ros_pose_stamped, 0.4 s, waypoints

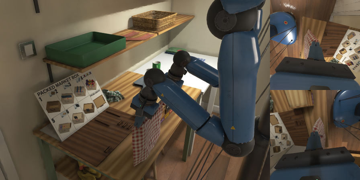R 336 -49 273, 28 0 -96, -96 1 -28, 1. L 344 202 280, 28 0 -96, 96 -1 28, 2. Base. Camera 6 806 815, 44 -75 -48, -86 -51 0
right_pose: {position: {x: 0.3356, y: -0.0495, z: 0.2726}, orientation: {x: -0.697, y: 0.703, z: -0.098, w: 0.099}}
right_gripper: {position: 0.0014}
left_pose: {position: {x: 0.3438, y: 0.2025, z: 0.2804}, orientation: {x: 0.703, y: 0.697, z: 0.098, w: 0.099}}
left_gripper: {position: 0.0017}
base: {forward: 0.0000, left: 0.0000, turn_left: 0.000}

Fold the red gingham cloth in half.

right_pose: {position: {x: 0.3683, y: -0.0492, z: 0.2445}, orientation: {x: -0.700, y: 0.705, z: -0.081, w: 0.080}}
right_gripper: {position: 0.0000}
left_pose: {position: {x: 0.3736, y: 0.2030, z: 0.2467}, orientation: {x: 0.705, y: 0.699, z: 0.081, w: 0.081}}
left_gripper: {position: 0.0000}
base: {forward: -0.0001, left: 0.0001, turn_left: 0.000}
